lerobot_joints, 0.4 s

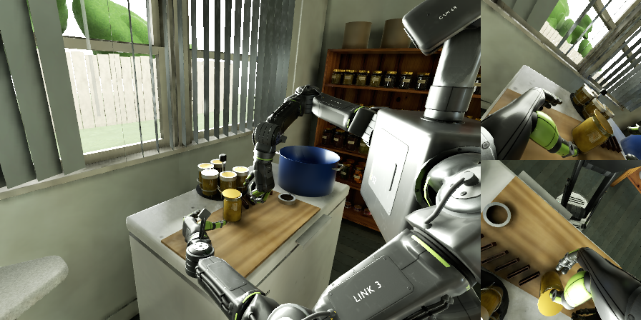R joints 107 49 -115 122 86 -74 -80, 419 -226 132, 61 -31 -72, -64 35 -69, 38, tips 15 20 125, 24 74 126, 6 74 125, -10 40 66, -21 40 59. L joints 42 14 -58 66 124 -27 -4, 534 -116 70, -26 -94 -21, -96 27 0, 88, tips 15 6 124, 20 -95 127, 4 -100 125, -12 -100 122, -27 -98 106. Torso joints 464. Base. Camera 309 562 527, 18 -92 -34, -98 -20 4
{"right_j1.pos": 106.8, "right_j2.pos": 48.7, "right_j3.pos": -115.4, "right_j4.pos": 121.8, "right_j5.pos": 85.9, "right_j6.pos": -73.9, "right_j7.pos": -79.9, "right_grip.pos": 40, "right_thumb_x.pos": 14.7, "right_thumb_y.pos": 20.3, "right_thumb_z.pos": 124.7, "right_index_x.pos": 24.0, "right_index_y.pos": 73.7, "right_index_z.pos": 125.8, "right_middle_x.pos": 6.0, "right_middle_y.pos": 73.8, "right_middle_z.pos": 125.3, "right_ring_x.pos": -9.7, "right_ring_y.pos": 40.3, "right_ring_z.pos": 66.0, "right_little_x.pos": -21.1, "right_little_y.pos": 39.5, "right_little_z.pos": 59.0, "left_j1.pos": 42.0, "left_j2.pos": 13.8, "left_j3.pos": -58.4, "left_j4.pos": 65.5, "left_j5.pos": 124.3, "left_j6.pos": -26.6, "left_j7.pos": -3.9, "left_grip.pos": 92, "left_thumb_x.pos": 15.0, "left_thumb_y.pos": 5.8, "left_thumb_z.pos": 124.1, "left_index_x.pos": 20.5, "left_index_y.pos": -95.0, "left_index_z.pos": 127.3, "left_middle_x.pos": 3.6, "left_middle_y.pos": -99.7, "left_middle_z.pos": 125.1, "left_ring_x.pos": -12.5, "left_ring_y.pos": -100.1, "left_ring_z.pos": 121.6, "left_little_x.pos": -27.5, "left_little_y.pos": -97.7, "left_little_z.pos": 105.8, "t1.pos": 464.2, "forward.pos": 0.0, "left.pos": 0.0, "turn_left.pos": 0.0}

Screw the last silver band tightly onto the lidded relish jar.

{"right_j1.pos": 104.6, "right_j2.pos": 67.1, "right_j3.pos": -116.1, "right_j4.pos": 116.9, "right_j5.pos": 102.3, "right_j6.pos": -80.6, "right_j7.pos": -109.0, "right_grip.pos": 79, "right_thumb_x.pos": 14.6, "right_thumb_y.pos": -2.7, "right_thumb_z.pos": 124.7, "right_index_x.pos": 24.0, "right_index_y.pos": 96.4, "right_index_z.pos": 125.8, "right_middle_x.pos": 6.1, "right_middle_y.pos": 96.4, "right_middle_z.pos": 125.4, "right_ring_x.pos": -9.7, "right_ring_y.pos": 40.3, "right_ring_z.pos": 66.1, "right_little_x.pos": -20.8, "right_little_y.pos": 39.5, "right_little_z.pos": 59.0, "left_j1.pos": 42.0, "left_j2.pos": 13.8, "left_j3.pos": -58.4, "left_j4.pos": 65.4, "left_j5.pos": 124.3, "left_j6.pos": -26.8, "left_j7.pos": -4.0, "left_grip.pos": 92, "left_thumb_x.pos": 14.9, "left_thumb_y.pos": 6.1, "left_thumb_z.pos": 124.5, "left_index_x.pos": 20.8, "left_index_y.pos": -99.1, "left_index_z.pos": 125.4, "left_middle_x.pos": 3.5, "left_middle_y.pos": -99.5, "left_middle_z.pos": 125.1, "left_ring_x.pos": -12.5, "left_ring_y.pos": -100.0, "left_ring_z.pos": 121.7, "left_little_x.pos": -28.0, "left_little_y.pos": -99.6, "left_little_z.pos": 104.8, "t1.pos": 464.2, "forward.pos": 0.0, "left.pos": -0.1, "turn_left.pos": 0.0}
